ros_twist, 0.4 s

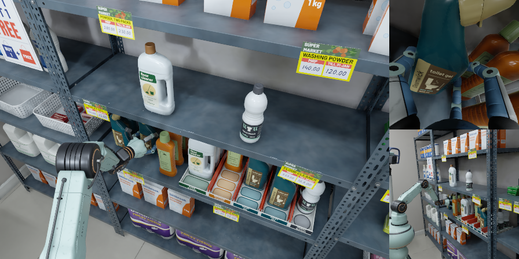R 727 186 131, 96 -17 -23, -17 -98 3, 73, tips 0 -80 145, 19 19 148, -18 19 148. Base. Camera -39 -378 1071, 66 30 -69, 41 -91 0

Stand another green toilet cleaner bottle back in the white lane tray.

twist: {linear: {x: -0.183, y: -0.060, z: 0.016}, angular: {x: 0.00, y: 0.00, z: 0.00}}
gripper: {position: 0.058}
thumb: {thumb_x: 0.000, thumb_y: 0.000, thumb_z: 0.000}
index: {index_x: 0.000, index_y: 0.000, index_z: 0.000}
middle: {middle_x: 0.000, middle_y: 0.000, middle_z: 0.000}
cmd_vel: {linear: {x: 0.000, y: 0.000}, angular: {z: 0.000}}
